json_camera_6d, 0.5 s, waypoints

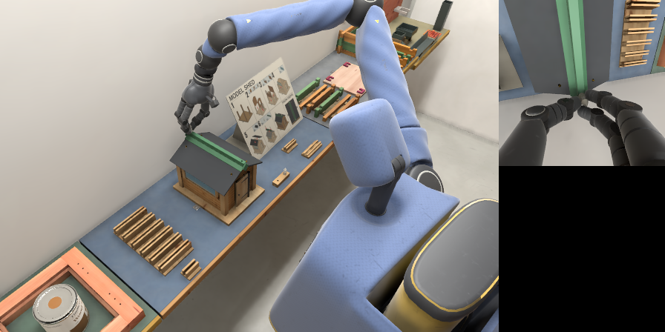R -202 -138 1309, -31 72 63, -70 27 -66, 0, tips 0 -12 176, 15 14 179, -15 3 175. Base. Camera 1066, 2 -71 -70
{"arm": {"position": [-0.202, -0.138, 1.309], "rotation": [0.644, 0.643, -0.415, -0.699, 0.274, -0.660], "gripper": 0.000, "thumb": [0.000, -0.012, 0.176], "index": [0.015, 0.014, 0.179], "middle": [-0.015, 0.003, 0.175]}, "base": [0.000, 0.000, 0.000]}

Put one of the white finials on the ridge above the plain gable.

{"arm": {"position": [-0.202, -0.138, 1.309], "rotation": [0.647, 0.637, -0.418, -0.697, 0.273, -0.664], "gripper": 0.016, "thumb": [0.000, -0.021, 0.176], "index": [0.015, 0.022, 0.178], "middle": [-0.015, 0.016, 0.176]}, "base": [0.000, 0.000, 0.000]}
